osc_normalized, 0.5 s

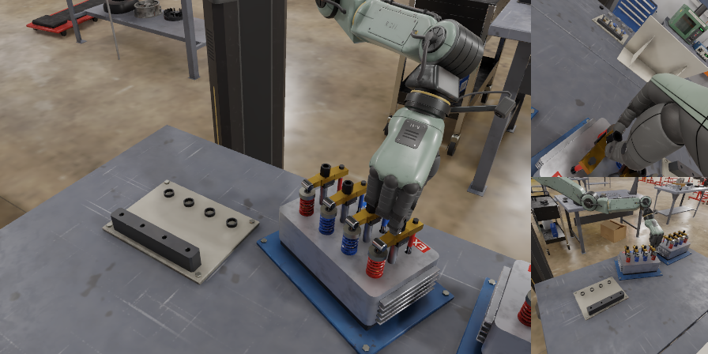R 834 -238 201, 0 -3 -100, 41 -91 3, 6, tips 20 38 149, 21 73 150, 8 54 83, -13 51 74. Base. Camera 1205 -687 703, -69 39 -61, 50 87 -1

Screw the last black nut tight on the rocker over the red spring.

[0.000, 0.000, 0.000, 0.000, 0.000, 0.000, 1.00, -0.101, 0.057, -0.001, 0.095, -0.055, -0.001, 0.000, 0.000, 0.000, 0.000, 0.000, 0.000, 0.000, 0.000, 0.000]
